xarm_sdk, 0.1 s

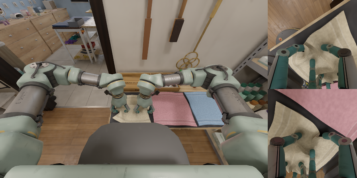R 388 -60 18, 0 0 -100, -100 0 0, 63, tips 0 -41 146, 34 20 146, -32 19 145. L 390 83 18, 0 0 -100, 100 0 0, 50, tips 0 35 145, 27 -16 146, -28 -16 145. Base. Head 0 49. Camera 103 0 541, 66 0 -75, 0 -100 0
right.set_servo_cartesian([387.9, -60.2, 17.7, -180.0, -0.1, -89.8])
right.set_gripper_position(377)
right.move_thumb(0.0, -41.4, 145.7)
right.move_index(34.3, 20.1, 145.7)
right.move_middle(-32.4, 18.6, 145.1)
left.set_servo_cartesian([389.9, 82.7, 18.2, 180.0, 0.1, 90.1])
left.set_gripper_position(298)
left.move_thumb(0.0, 35.5, 145.5)
left.move_index(27.3, -15.7, 145.6)
left.move_middle(-27.6, -15.5, 145.3)
base.move(0.0, 0.0, 0.0)
head.move(0.0, 48.6)

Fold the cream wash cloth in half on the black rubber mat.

right.set_servo_cartesian([388.5, -60.2, 16.1, -180.1, -0.1, -89.8])
right.set_gripper_position(490)
right.move_thumb(0.0, -50.3, 146.7)
right.move_index(40.9, 23.3, 146.1)
right.move_middle(-44.4, 25.6, 147.1)
left.set_servo_cartesian([390.1, 82.6, 17.1, 180.0, 0.1, 90.1])
left.set_gripper_position(354)
left.move_thumb(0.0, 62.5, 147.5)
left.move_index(12.3, -7.7, 141.6)
left.move_middle(-13.6, -7.5, 142.3)
base.move(-0.1, -0.1, 0.0)
